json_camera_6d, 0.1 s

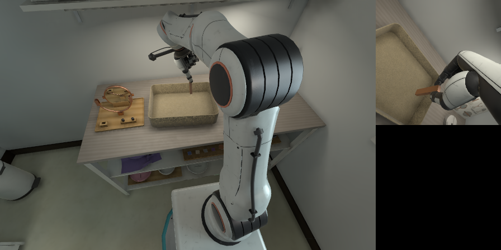R 10 -245 792, 38 62 68, -13 -70 71, 4, tips 22 48 176, 23 84 178, 9 64 89, -14 61 80, -31 59 72. Base. Camera 1526, 0 -60 -80
{"arm": {"position": [0.010, -0.245, 0.792], "rotation": [-0.916, 0.355, 0.186, -0.126, -0.696, 0.707], "gripper": 0.004, "thumb": [0.022, 0.048, 0.176], "index": [0.023, 0.084, 0.178], "middle": [0.009, 0.064, 0.089], "ring": [-0.014, 0.061, 0.080], "little": [-0.031, 0.059, 0.072]}, "base": [0.000, 0.000, 0.000]}

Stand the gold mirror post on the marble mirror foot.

{"arm": {"position": [0.022, -0.247, 0.794], "rotation": [-0.918, 0.329, 0.220, -0.082, -0.701, 0.709], "gripper": 0.000, "thumb": [0.023, 0.065, 0.171], "index": [0.025, 0.067, 0.172], "middle": [0.009, 0.063, 0.090], "ring": [-0.015, 0.061, 0.080], "little": [-0.030, 0.059, 0.073]}, "base": [0.000, 0.000, 0.000]}
